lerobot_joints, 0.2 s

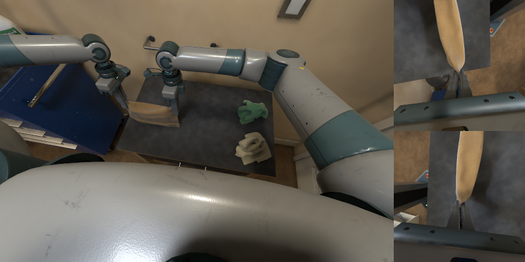R joints 73 -4 -90 87 83 -90 1, 456 161 893, -19 0 -98, 98 0 -19, 4. L joints 88 67 -110 114 88 -78 -43, 456 408 893, -18 0 -98, -98 0 18, 5. Torso joints 769. Base. Camera 115 13 1470, 41 6 -91, 15 -99 0
{"right_j1.pos": 72.9, "right_j2.pos": -3.9, "right_j3.pos": -90.3, "right_j4.pos": 87.4, "right_j5.pos": 83.4, "right_j6.pos": -89.9, "right_j7.pos": 1.3, "right_grip.pos": 3, "left_j1.pos": 88.3, "left_j2.pos": 66.9, "left_j3.pos": -110.0, "left_j4.pos": 113.9, "left_j5.pos": 87.9, "left_j6.pos": -77.7, "left_j7.pos": -43.2, "left_grip.pos": 4, "t1.pos": 768.5, "forward.pos": 0.0, "left.pos": 0.0, "turn_left.pos": 0.0}

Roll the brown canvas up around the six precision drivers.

{"right_j1.pos": 70.9, "right_j2.pos": -4.1, "right_j3.pos": -89.5, "right_j4.pos": 83.7, "right_j5.pos": 86.9, "right_j6.pos": -90.3, "right_j7.pos": -2.3, "right_grip.pos": 3, "left_j1.pos": 87.6, "left_j2.pos": 64.4, "left_j3.pos": -111.5, "left_j4.pos": 110.0, "left_j5.pos": 92.0, "left_j6.pos": -79.5, "left_j7.pos": -45.5, "left_grip.pos": 4, "t1.pos": 768.2, "forward.pos": 0.0, "left.pos": 0.0, "turn_left.pos": 0.0}
